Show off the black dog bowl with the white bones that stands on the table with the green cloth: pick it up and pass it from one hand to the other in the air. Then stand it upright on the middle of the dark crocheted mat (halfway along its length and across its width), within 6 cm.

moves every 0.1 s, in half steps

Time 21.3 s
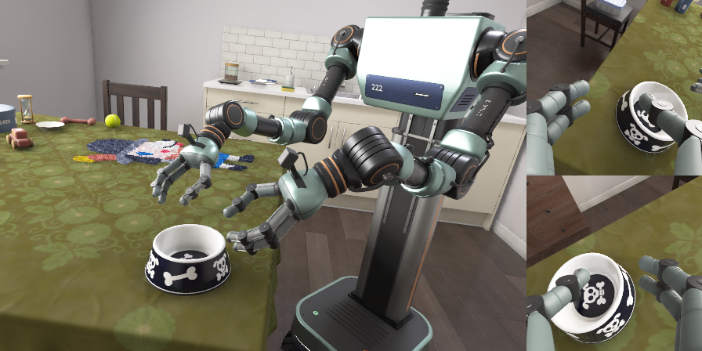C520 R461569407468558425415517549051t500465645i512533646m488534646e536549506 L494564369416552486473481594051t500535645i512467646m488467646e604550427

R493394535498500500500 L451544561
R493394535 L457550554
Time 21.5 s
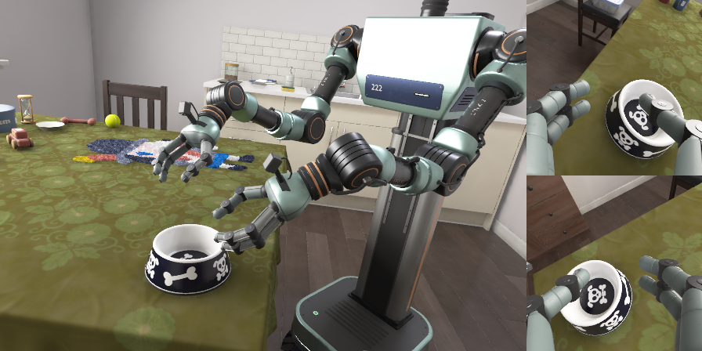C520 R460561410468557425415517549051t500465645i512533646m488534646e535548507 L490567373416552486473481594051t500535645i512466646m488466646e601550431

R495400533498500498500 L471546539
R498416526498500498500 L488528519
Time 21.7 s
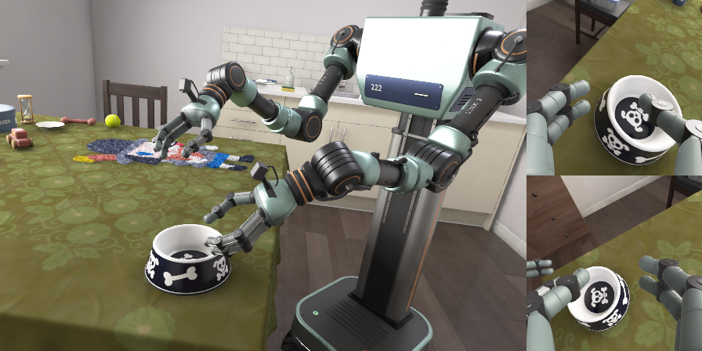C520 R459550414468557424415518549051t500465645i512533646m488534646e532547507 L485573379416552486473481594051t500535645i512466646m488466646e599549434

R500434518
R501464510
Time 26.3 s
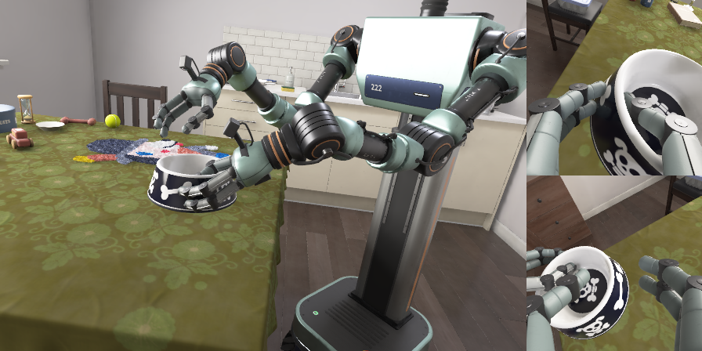C520 R458539417468556424415519549051t500465645i512533646m488534646e529545507 L474557385415552502491481598017t500513645i512484646m488475646e589539429

L502498502502500502500
hold
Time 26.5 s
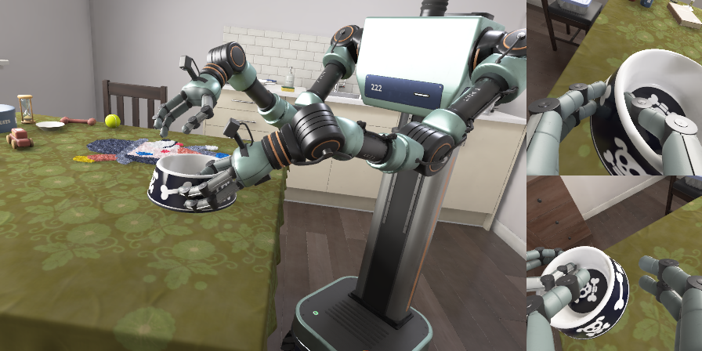C520 R458539417468556424415519549051t500465645i512533646m488534646e529545507 L474557385415552502491481598017t500513645i512484646m488475646e589539429

hold
R503514492
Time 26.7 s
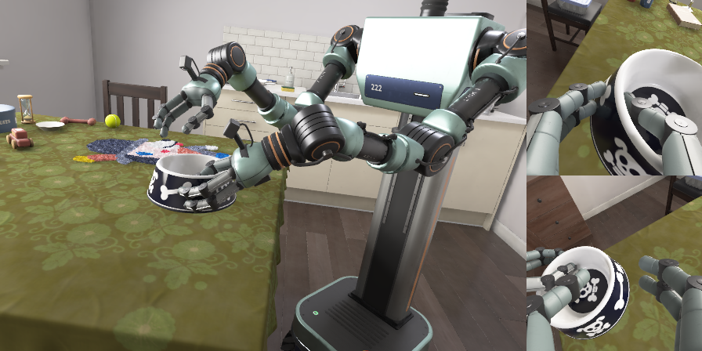C520 R458539417468556424415519549051t500465645i512533646m488534646e529545507 L474558385414552502491481598017t500513645i512484646m488475646e589539429

R504534482498500502500t500504500i500496500m500496500
R504552478t500505500
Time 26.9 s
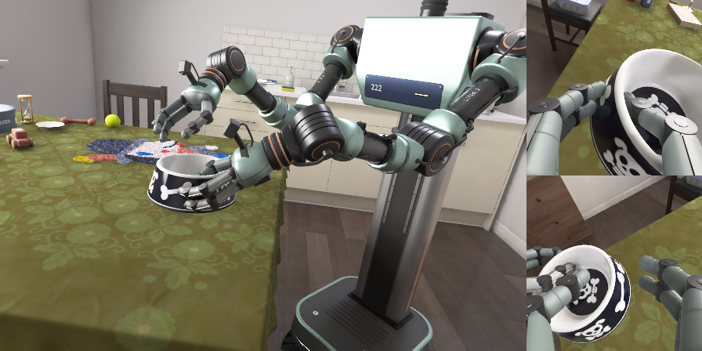C520 R458541416468556424415519549051t500465645i512533646m488534646e531546507 L474557385414552502491481598017t500513645i512484646m488475646e589539429

R502560478498500502500m500495500
R500556482t500504500i500496500m500496500
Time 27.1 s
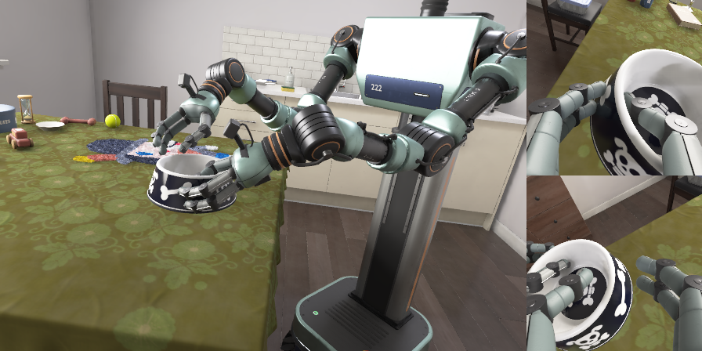C520 R458549412468555423415518549044t500469645i512530646m488531646e532547506 L474558385414552502491481598017t500513645i512484646m488475646e589539429

R501550488t500504500i500496500m500496500
R501536494t500504500i500496500m500496500
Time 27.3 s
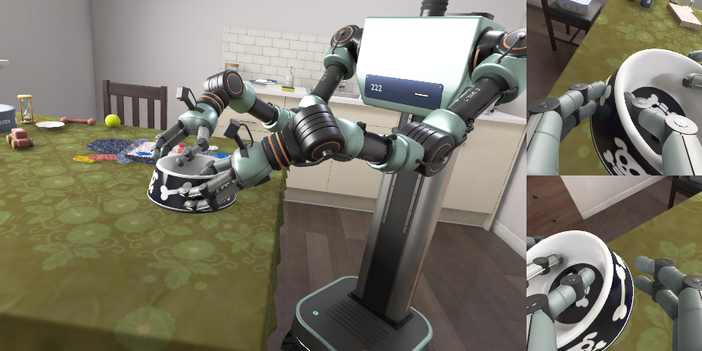C520 R458555411468555423415518549040t500471645i512528646m488528646e533548507 L474558385414552502491481598017t500513645i512484646m488475646e589539429

R502528498t500504500i500496500m500496500
R502514500t500504500i500496500m500496500
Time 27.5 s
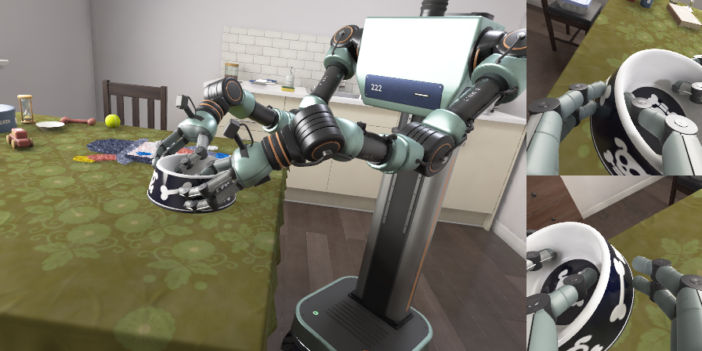C520 R458558410468555423415518549035t500474645i512526646m488526646e534548507 L474558385414552502491481598017t500513645i512484646m488475646e589539429

Rt500504500i500496500m500496500
Rt500504500i500496500m500496500
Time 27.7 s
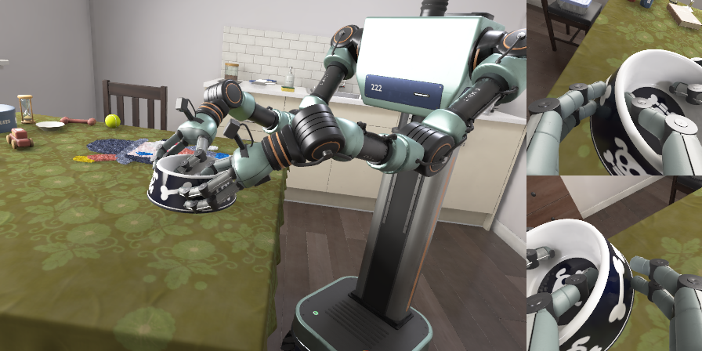C520 R458559410468555423415518549031t500476645i512524646m488525646e534548507 L474558385414552502491481598017t500513645i512484646m488474646e589539429

Rt500504500i500496500m500501500
Rt500504500i500496500
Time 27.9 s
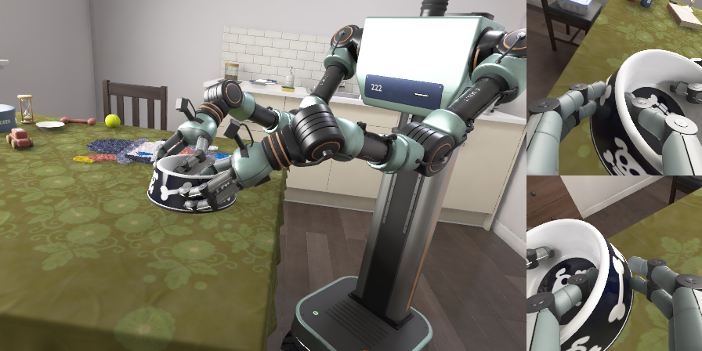C520 R458559410468555423415518549027t500478645i512522646m488524647e534548507 L474558385414552502491481598017t500513645i512484646m488474646e589539429

Rt500504500i500496500
Rt500504500i500496500
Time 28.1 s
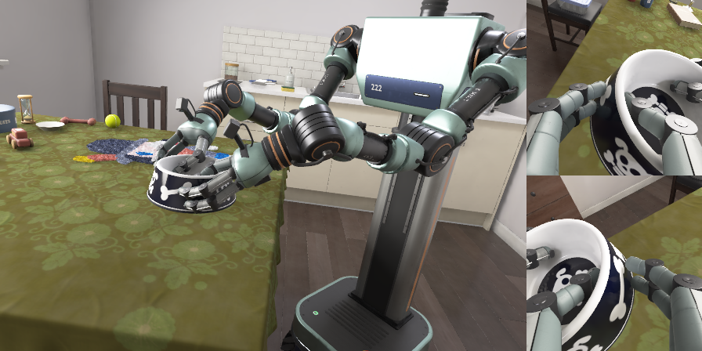C520 R458559410468555423415518549025t500480645i512520646m488525646e534548507 L474558385414552502491481598017t500513645i512484646m488474646e589539429

Rt500504500i500496500
Rt500499500i500496500
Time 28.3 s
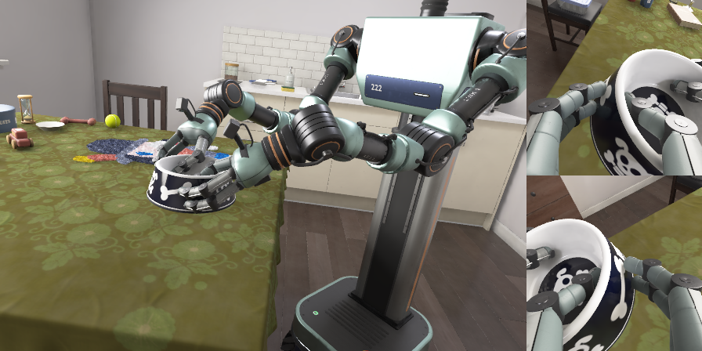C520 R458559410468555423415518549023t500481645i512518646m488526646e534548507 L474558385414552502491481598017t500514645i512484646m488475646e589539429

Ri500496500
Ri500496500
Rt500508498i500497499m500495499
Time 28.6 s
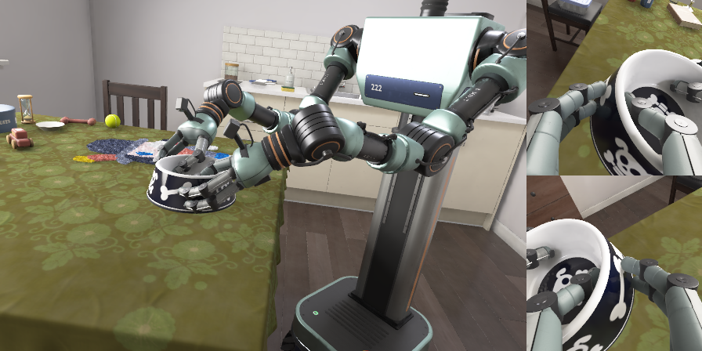C520 R458559410468555423415518549023t500480645i512515647m488526646e534548507 L474558385414552502491481598017t500513645i512484646m488474646e589539429

Rt500513496i500494497m500492498
Ri500494497
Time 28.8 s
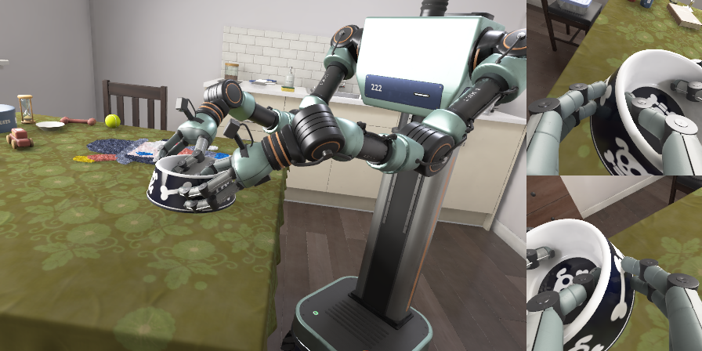C520 R458559410468555423415518549019t500483645i512515646m488524646e534548507 L474558385414552502491481598017t500514645i512484646m488475646e589539429

Rt500512495i500491496m500491497
Rt500514494i500489496m500489497
Rt500515494i500488496 Lt500484493i500513495m500514496
Rm500488497 Lt500494498i500504499m500505499
Lt500501500i500499500m500499500
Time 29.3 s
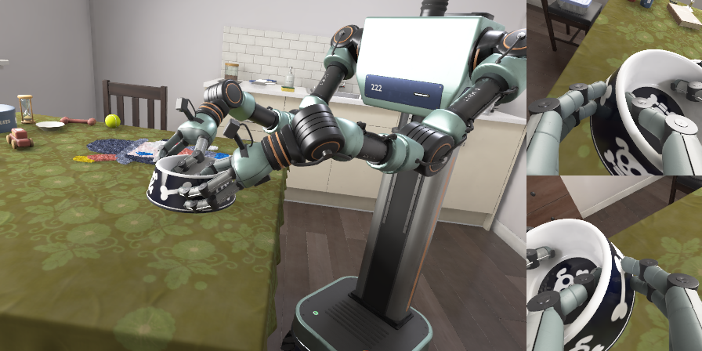C520 R458559410468555423415518549018t500484645i512514646m488524646e534548507 L474558385414552502491481598018t500514645i512484646m488474646e589539429

Lt500502500i500498500m500498500
Lt500503499i500497500m500497500
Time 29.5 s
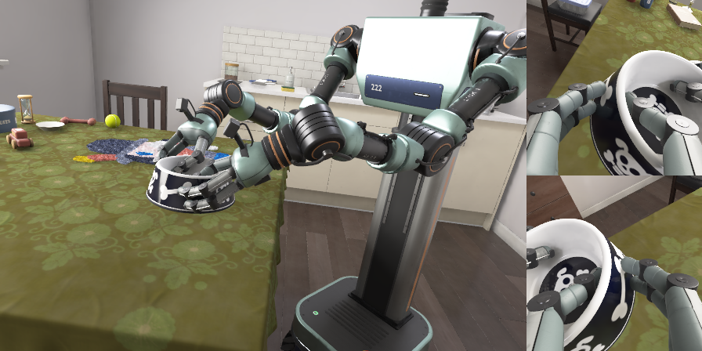C520 R458559410468555423415518549018t500483645i512514646m488524646e534548507 L474557385414552502491481598021t500516646i512483646m488473646e589539429

Rt500518492i500487495m500487496 Lt500504500i500495500m500496500
Rt500520491i500486494m500485495 Lt500508500i500494500m500497500
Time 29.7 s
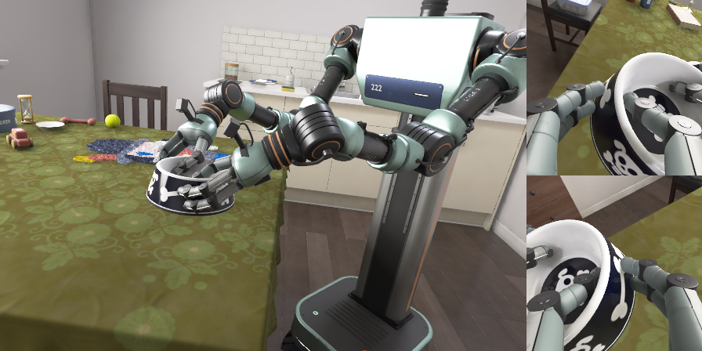C520 R458559410468555423415518549018t500483645i512514646m488524646e534548507 L474557385414552502491480598024t500517645i512481646m488471646e589539429

Rt500522489i500484493m500483494 Lt500507500m500501500
R502494502498500500500 Li500497500m500503500
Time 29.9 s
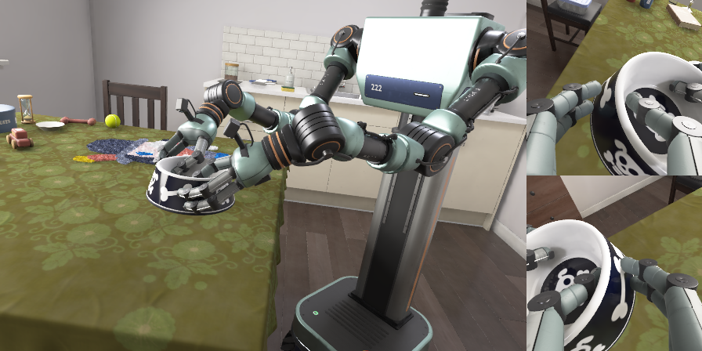C520 R458559410468555423415518549017t500484645i512514646m488524646e534548507 L474557385414552502491480598031t500522645i512478646m488470646e589539429

Lm500505500
L502494502t500506500i500494500m500500501
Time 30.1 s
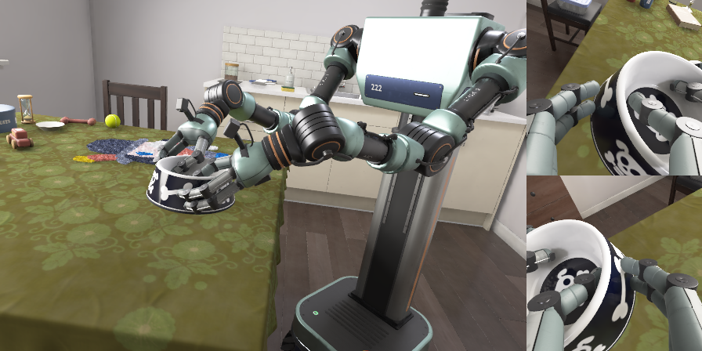C520 R458559410467555423414518549017t500484645i512514646m488524646e534548507 L474557385414552502491480598033t500524645i512477646m488472646e589539429

L504476502t500511500i500489500m500493500
L508454501
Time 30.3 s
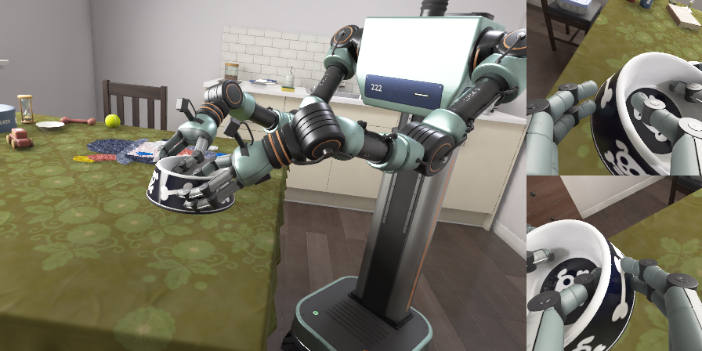C520 R458559410467555423414518549017t500484645i512514646m488524646e534548507 L474557385414552502491480598036t500527645i512474646m488473647e589539429

R502496502 L516430500
R500496504 L524418494
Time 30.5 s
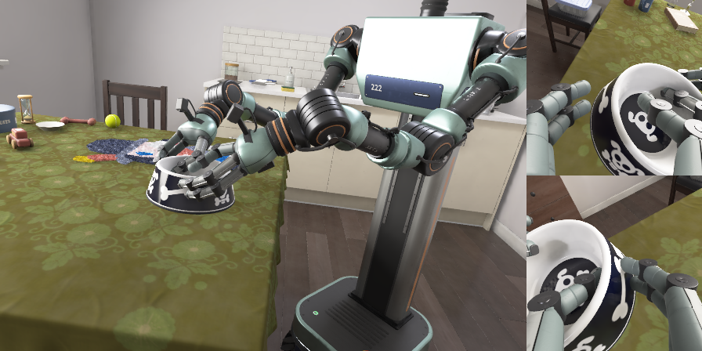C520 R458559410467555423414518549017t500484645i512514646m488524646e534548507 L475549385414552502491480598050t500534645i512467646m488467646e589538428

R498498520 L539426470
R492498541 L555442445
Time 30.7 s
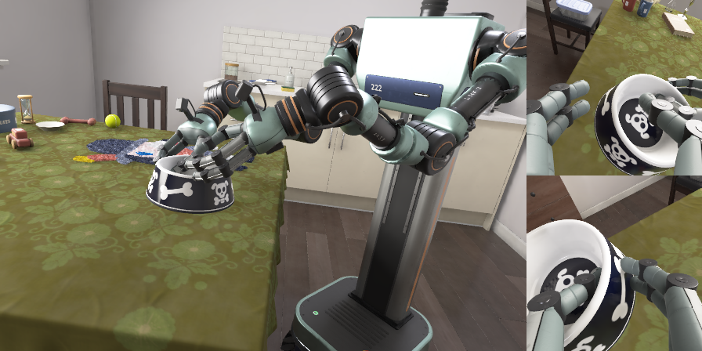C520 R458559412467555423415518549017t500484645i512514646m488524646e534549508 L479541383414552502491480598052t500535645i512466646m488466646e590537426

R486500564500504500500 L562462430
R479500580500508500500 L560470430
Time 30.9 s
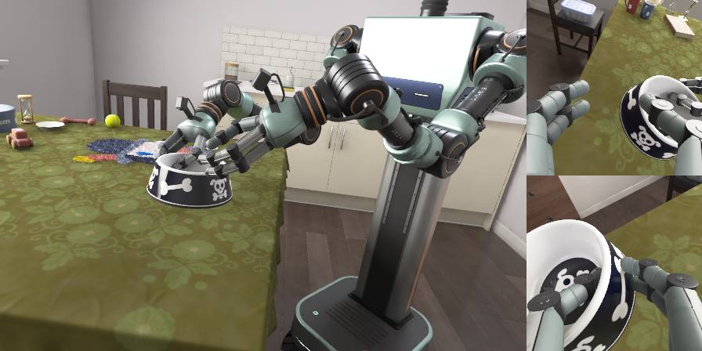C520 R456559418466555424415517550017t500484645i512514646m488524646e533551513 L485537375414552502491480598052t500535645i512466646m488466646e593537420

R475502595500510498500 L553476439
R470502603500508498500 L540482454
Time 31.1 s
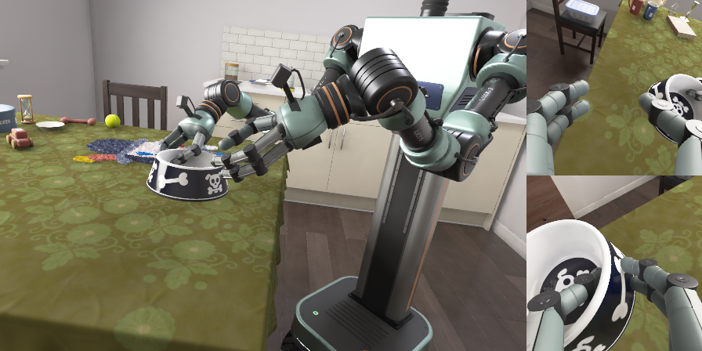C520 R454560425464555425416517552017t500484645i512514646m488524646e532554520 L490535369414552502491480598052t500535645i512466646m488466646e596536414

R466502606500508498500 L522490474
R462502606500508498500
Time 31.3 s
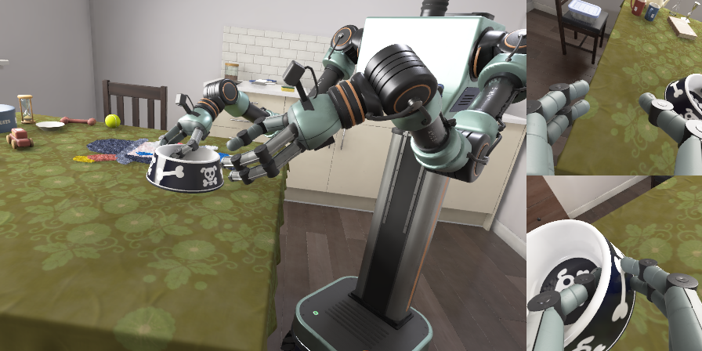C520 R449561439462556426419517555017t500484645i512514646m488524646e529556530 L493534364414552502491480598052t500535645i512466646m488466646e598535412

R457502602 L502498502
R453504601498504500500
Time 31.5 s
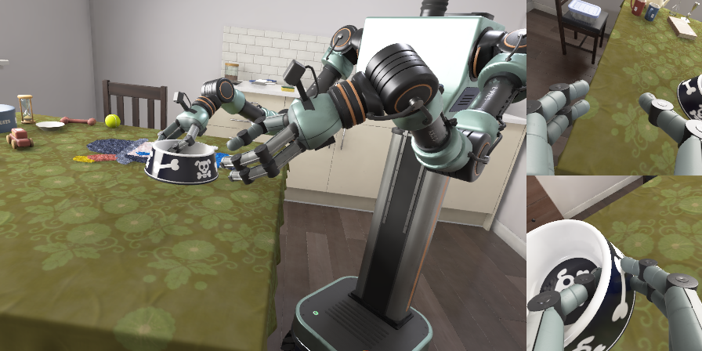C520 R445561449461556427420518557017t500484645i512514646m488524646e526555540 L493533364414552502491480598052t500535645i512466646m488466646e598535412

R447504597500502500500
R445506596500498500500
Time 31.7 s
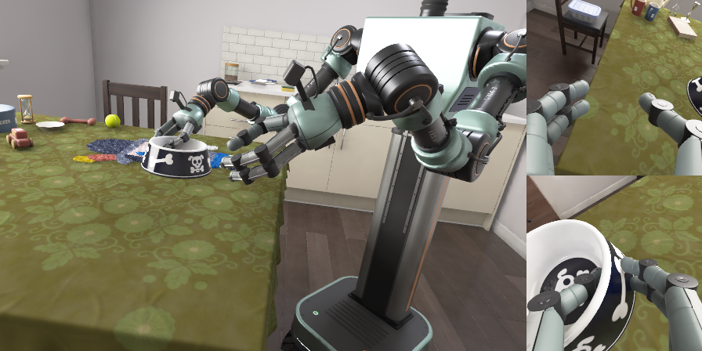C520 R439562460460556427420518558017t500484645i512514646m488524646e522553551 L493534365414552502491480598052t500535645i512466646m488466646e598535412

R440508594500496498500
R438510592500494498500
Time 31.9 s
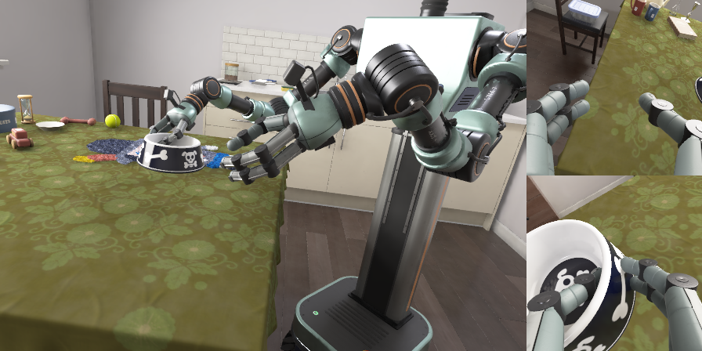C520 R434563467461556427419517557017t500484645i512514646m488524646e517549559 L493534365414552502491480598052t500535645i512466646m488466646e598535412

R438508588500494500500
R440508586500494500500
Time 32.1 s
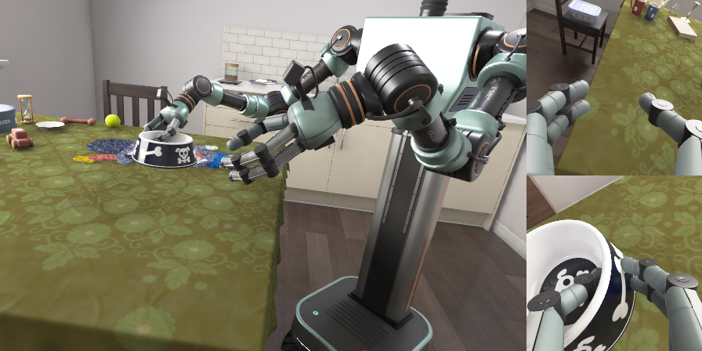C520 R425565479463556426418518554017t500484645i512514646m488524646e514544565 L493534365414552502491480598052t500535645i512466646m488466646e598535412

R440510590500494498500
R442510590500494498500
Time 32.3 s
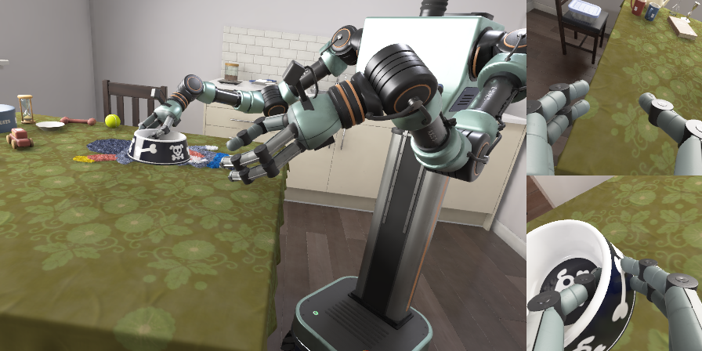C520 R419566489465556425417518552017t500484645i512514646m488524646e511540568 L493534365414552502491480598052t500535645i512466646m488466646e598535412

R444512592500496500500
R450512591500498500500
